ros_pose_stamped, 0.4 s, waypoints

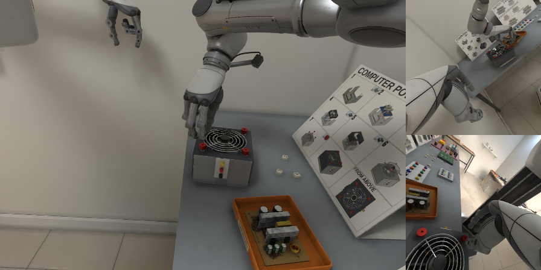R 421 -127 142, -4 0 -100, -98 -19 4, 24, tips 15 30 134, 25 71 136, 7 71 135, -11 43 71. L 497 257 272, 0 0 -100, -56 83 0, 31, tips 13 -18 134, 16 -84 136, 7 -47 80, -11 -43 71. Base. Camera -1 -447 438, 69 52 -50, 63 -77 7
right_pose: {position: {x: 0.4207, y: -0.1274, z: 0.1417}, orientation: {x: 0.770, y: -0.637, z: -0.016, w: 0.014}}
right_gripper: {position: 0.0244}
right_thumb: {thumb_x: 0.0152, thumb_y: 0.0304, thumb_z: 0.1340}
right_index: {index_x: 0.0254, index_y: 0.0709, index_z: 0.1358}
right_middle: {middle_x: 0.0067, middle_y: 0.0711, middle_z: 0.1352}
right_ring: {ring_x: -0.0106, ring_y: 0.0435, ring_z: 0.0714}
left_pose: {position: {x: 0.4972, y: 0.2565, z: 0.2717}, orientation: {x: 0.293, y: -0.956, z: 0.001, w: 0.001}}
left_gripper: {position: 0.0315}
left_thumb: {thumb_x: 0.0132, thumb_y: -0.0178, thumb_z: 0.1344}
left_index: {index_x: 0.0163, index_y: -0.0841, index_z: 0.1358}
left_middle: {middle_x: 0.0069, middle_y: -0.0468, middle_z: 0.0799}
left_ring: {ring_x: -0.0108, ring_y: -0.0435, ring_z: 0.0714}
base: {forward: 0.0000, left: 0.0000, turn_left: 0.000}

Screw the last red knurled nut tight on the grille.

right_pose: {position: {x: 0.4202, y: -0.1284, z: 0.1134}, orientation: {x: 0.784, y: -0.620, z: -0.012, w: 0.019}}
right_gripper: {position: 0.0245}
right_thumb: {thumb_x: 0.0155, thumb_y: 0.0302, thumb_z: 0.1341}
right_middle: {middle_x: 0.0067, middle_y: 0.0708, middle_z: 0.1352}
right_ring: {ring_x: -0.0106, ring_y: 0.0435, ring_z: 0.0715}
left_pose: {position: {x: 0.4971, y: 0.2556, z: 0.2719}, orientation: {x: 0.293, y: -0.956, z: 0.001, w: 0.000}}
left_gripper: {position: 0.0314}
left_thumb: {thumb_x: 0.0131, thumb_y: -0.0178, thumb_z: 0.1345}
left_index: {index_x: 0.0163, index_y: -0.0840, index_z: 0.1358}
left_middle: {middle_x: 0.0069, middle_y: -0.0470, middle_z: 0.0800}
left_ring: {ring_x: -0.0108, ring_y: -0.0435, ring_z: 0.0716}
